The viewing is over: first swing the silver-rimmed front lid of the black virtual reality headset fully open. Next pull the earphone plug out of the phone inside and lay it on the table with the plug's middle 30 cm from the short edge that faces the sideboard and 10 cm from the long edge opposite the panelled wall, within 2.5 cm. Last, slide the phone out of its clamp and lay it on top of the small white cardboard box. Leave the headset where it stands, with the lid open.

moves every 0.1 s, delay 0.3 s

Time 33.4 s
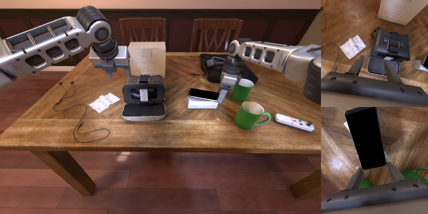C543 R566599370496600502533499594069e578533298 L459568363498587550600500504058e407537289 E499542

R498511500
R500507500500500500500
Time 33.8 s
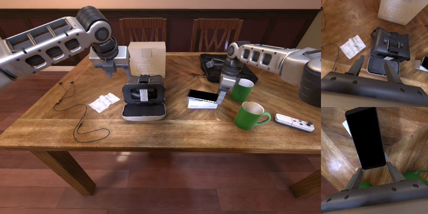C543 R565602370495600502533500594069e577535298 L459568363498587550600500504058e407537289 E499542

hold
R500501500
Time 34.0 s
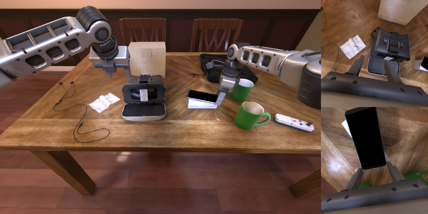C543 R565602370494600502533500594069e577536298 L459568363498587550600500504058e407537289 E499542

R500501500499500498517
hold
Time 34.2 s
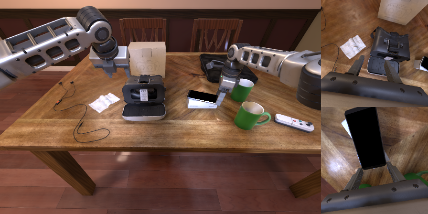C543 R565603370493600502533500594069e577536298 L459568363498587550600500504058e407537289 E499542

hold
hold
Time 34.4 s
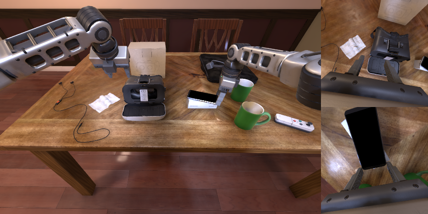C543 R565603370494600502533500594071e577536298 L459568363498587550600500504058e407537289 E499542

hold
hold
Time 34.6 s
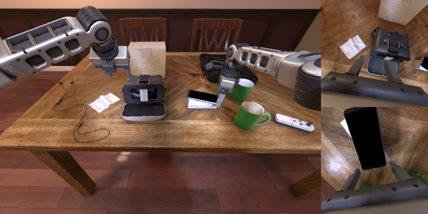C543 R565603370495600501533501594086e576536298 L459568363498587550600500504058e407537289 E499542

R501492500
R501482499
R500472493e517477492
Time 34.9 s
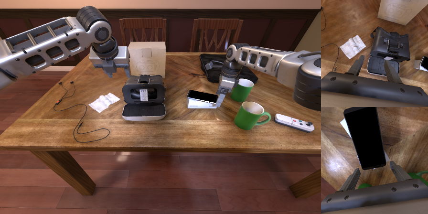C543 R565603370495600501533500594086e575536299 L459568363498587550600500504058e407537289 E499542

R499467485e526472489
R499468478e530472484
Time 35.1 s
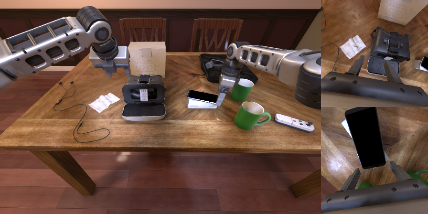C543 R566599370495600501533500594086e577534298 L459568363498587550600500504058e407537289 E499542

R497472475
R497478480
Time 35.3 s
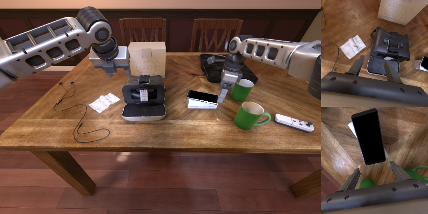C543 R565592367495600502533500594086e582528296 L459569363498587550600500504058e407537289 E499541

R498486486
R499494493
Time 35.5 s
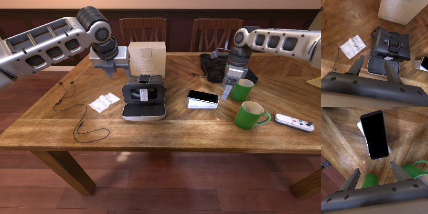C543 R565586361495600502534500594086e589522292 L459568363498587550600500504058e407537289 E499542

R500498498
hold
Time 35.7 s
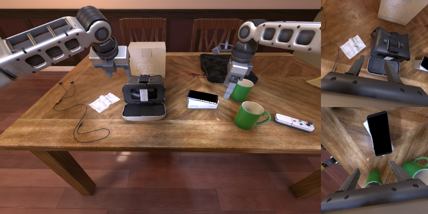C543 R565582358495600502534500594086e592520290 L459568363498587550600500504058e407537289 E499542

hold
hold
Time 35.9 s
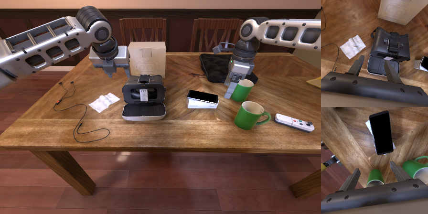C543 R564582358495600502534500594086e592520290 L459568363498587550600500504058e407537289 E499542

hold
hold
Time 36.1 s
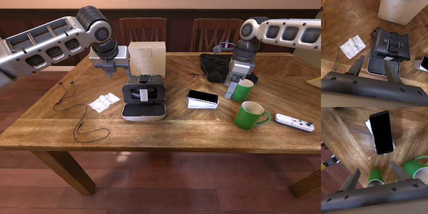C543 R565582358495600501534500594086e592520290 L459568363498587550600500504058e407537289 E499542

hold
hold
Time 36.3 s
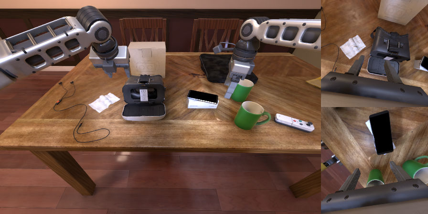C543 R565582358495600501533500594086e592520290 L459568363498587550600500504058e407537289 E499542

hold
hold
